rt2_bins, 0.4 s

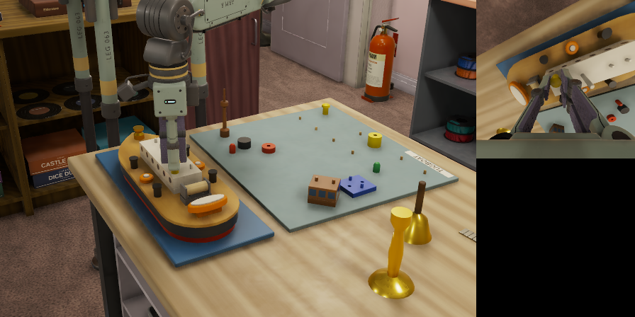R 751 -260 115, 0 0 -100, -90 44 0, 18. Base. Camera 1593 -656 587, -75 47 -46, 53 85 0

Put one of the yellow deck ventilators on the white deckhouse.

0 128 128 128 128 128 128 186 128 128 128
